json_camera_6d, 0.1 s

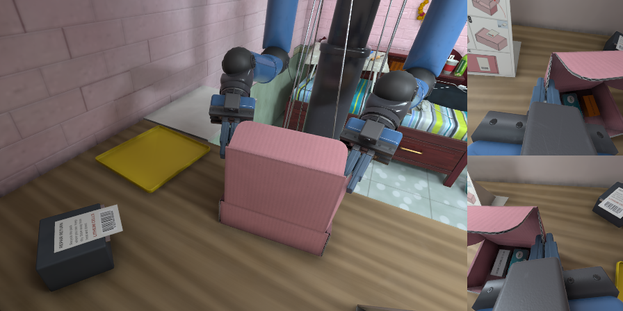R -13 -7 555, -11 94 -33, -99 -10 6, 6. L 209 52 490, -52 83 -21, -80 -39 47, 6. Base. Camera 1300, 5 -81 -58
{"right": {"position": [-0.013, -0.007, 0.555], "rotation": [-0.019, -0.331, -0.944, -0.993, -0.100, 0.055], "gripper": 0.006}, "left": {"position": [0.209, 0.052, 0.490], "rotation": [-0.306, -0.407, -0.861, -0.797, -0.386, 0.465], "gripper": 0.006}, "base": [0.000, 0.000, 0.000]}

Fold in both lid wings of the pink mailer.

{"right": {"position": [-0.007, -0.004, 0.555], "rotation": [-0.108, -0.343, -0.933, -0.965, -0.189, 0.181], "gripper": 0.000}, "left": {"position": [0.201, 0.051, 0.494], "rotation": [-0.225, -0.374, -0.900, -0.885, -0.308, 0.349], "gripper": 0.000}, "base": [0.000, 0.000, 0.000]}
